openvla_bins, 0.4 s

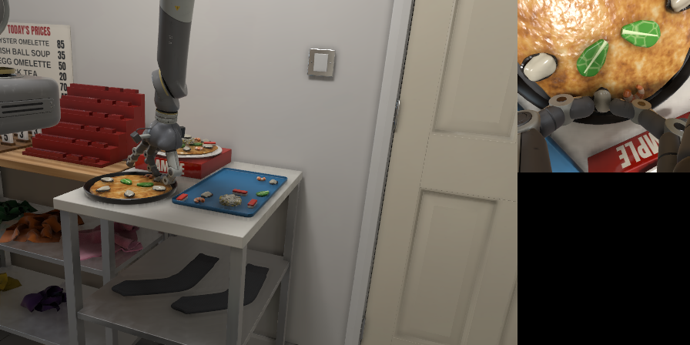R -287 15 1171, -20 90 39, -70 -41 59, 17, tips 0 -24 158, 30 113 166, 0 17 161, -30 113 166. Base. Camera 379, 6 -96 -27

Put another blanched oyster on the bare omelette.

128 123 126 128 128 128 49 128 121 129 128 130 127 128 137 128 128 130 127 128 128 128
